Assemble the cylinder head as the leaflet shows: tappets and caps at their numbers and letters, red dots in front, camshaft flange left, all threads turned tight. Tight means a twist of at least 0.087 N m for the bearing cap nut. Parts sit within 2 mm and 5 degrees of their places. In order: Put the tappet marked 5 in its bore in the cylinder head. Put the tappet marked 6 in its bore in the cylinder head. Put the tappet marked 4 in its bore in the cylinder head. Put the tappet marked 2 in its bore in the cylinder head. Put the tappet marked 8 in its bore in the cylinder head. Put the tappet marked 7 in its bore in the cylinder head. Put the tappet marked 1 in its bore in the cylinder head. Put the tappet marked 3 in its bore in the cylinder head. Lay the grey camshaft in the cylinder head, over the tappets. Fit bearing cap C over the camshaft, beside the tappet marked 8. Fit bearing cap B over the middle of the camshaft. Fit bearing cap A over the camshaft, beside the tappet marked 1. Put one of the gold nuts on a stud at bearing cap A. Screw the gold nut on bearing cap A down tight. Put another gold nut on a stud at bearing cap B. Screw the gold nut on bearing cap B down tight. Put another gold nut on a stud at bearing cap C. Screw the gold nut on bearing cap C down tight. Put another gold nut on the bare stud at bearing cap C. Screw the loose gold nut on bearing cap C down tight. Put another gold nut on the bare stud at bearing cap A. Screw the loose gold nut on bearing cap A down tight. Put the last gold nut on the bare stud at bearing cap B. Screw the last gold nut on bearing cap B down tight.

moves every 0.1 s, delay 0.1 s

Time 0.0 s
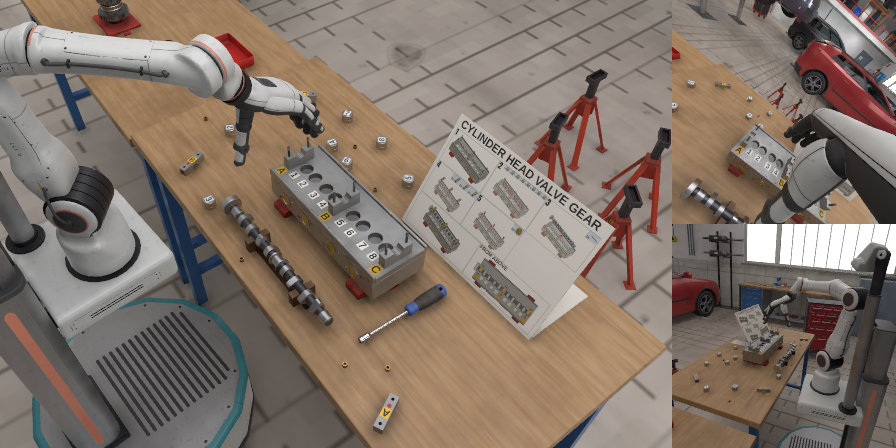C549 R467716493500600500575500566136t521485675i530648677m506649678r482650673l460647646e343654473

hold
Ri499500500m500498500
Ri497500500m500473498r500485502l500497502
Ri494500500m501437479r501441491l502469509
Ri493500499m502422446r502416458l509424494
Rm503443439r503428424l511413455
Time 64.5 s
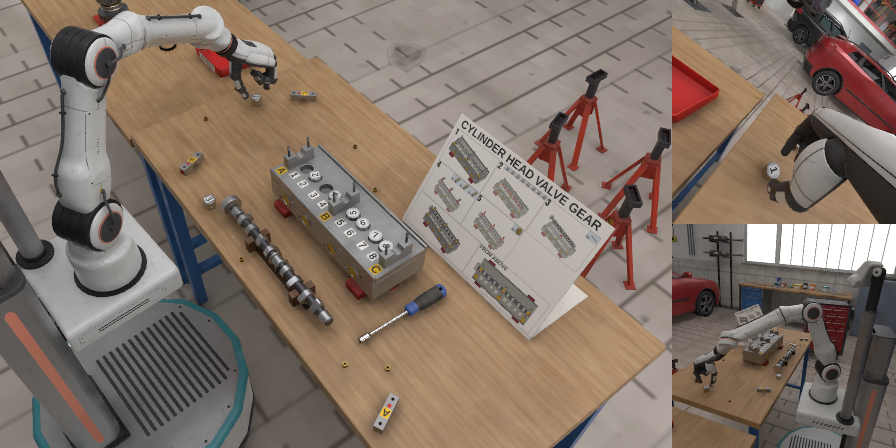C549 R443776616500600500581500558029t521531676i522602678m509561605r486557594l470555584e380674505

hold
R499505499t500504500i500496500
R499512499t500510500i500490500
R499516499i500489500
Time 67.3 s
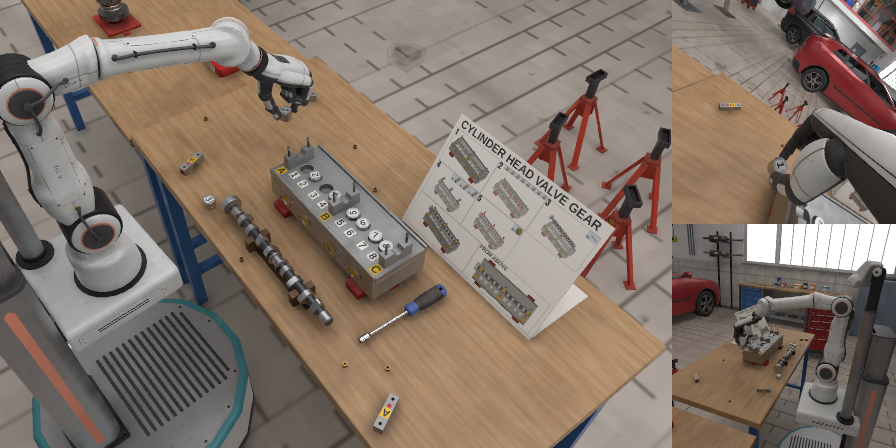C549 R471743550500600501581499559012t523543676i522590678m509564589r486561580l469559572e362666470

R519481455
R519487455t500518495
R518501458
R516516463
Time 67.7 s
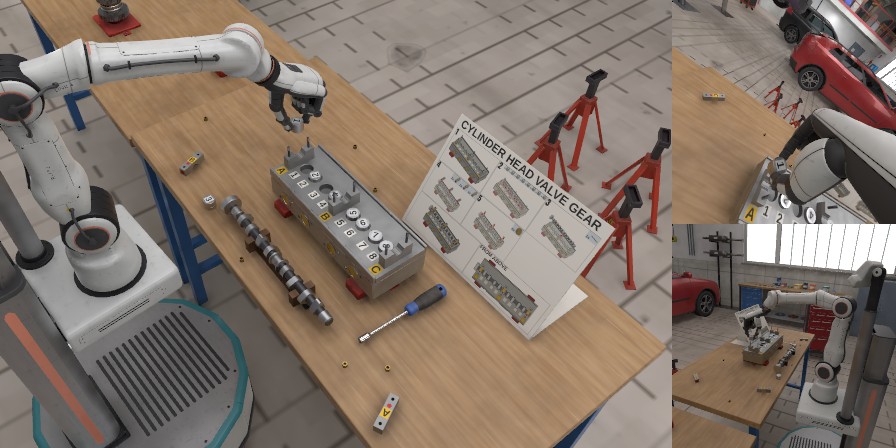C549 R479736530500600501581499559012t523543676i522590678m509564589r486561580l469559572e359667469

R511531475
R505539487
R501534495
R500524499
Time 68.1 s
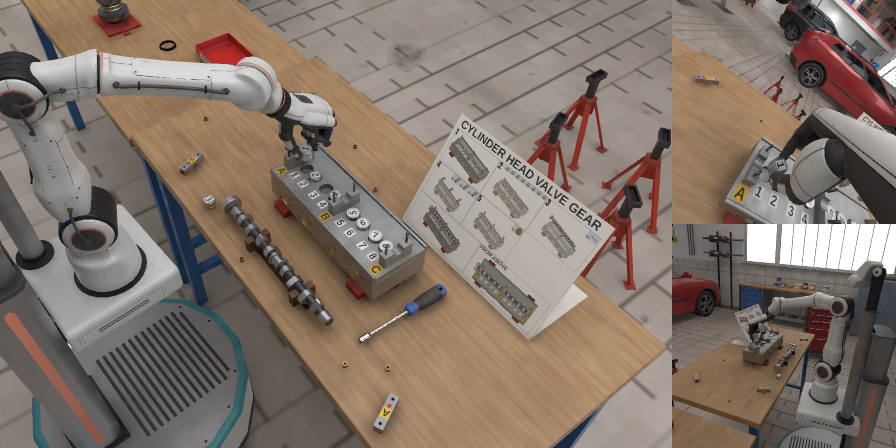C549 R483750521499600500581500559012t523543676i522590678m509564589r486561580l469559572e361666471

R499511500
R499503500
hold
hold
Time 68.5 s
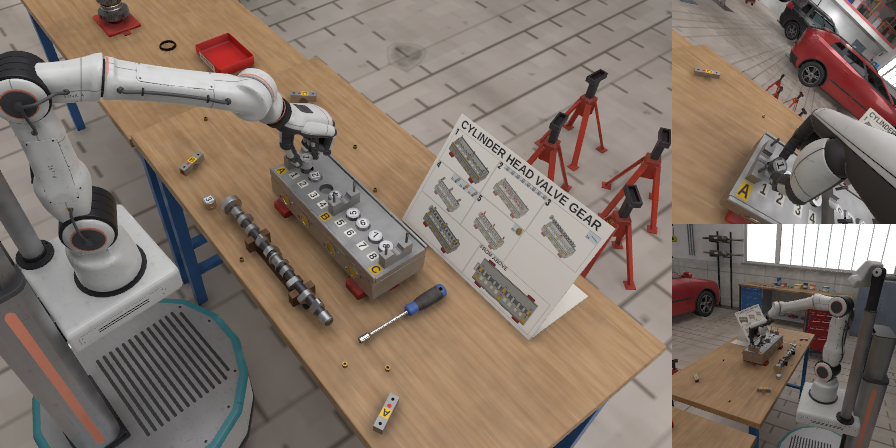C549 R483755521500600500581500558012t523543676i522590678m509564589r486561580l469559572e362666471

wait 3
R499500500
hold
hold
R500499500t499518495
hold
